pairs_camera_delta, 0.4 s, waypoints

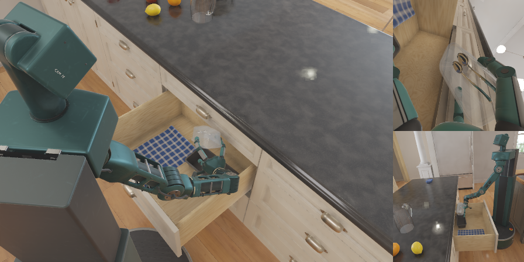R 40 52 1324, -29 -79 54, 25 -61 -75, 129, tips 0 -116 132, 45 26 156, -45 26 156. Camera 1295, -1 -64 -77

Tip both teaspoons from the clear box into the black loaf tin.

position x=+0 y=-2 z=-5 rotation rx=+1.2 ry=-1.0 rz=+1.9 grip=-15 index index_x=-19 index_y=-12 index_z=-3 middle middle_x=+19 middle_y=-12 middle_z=-3
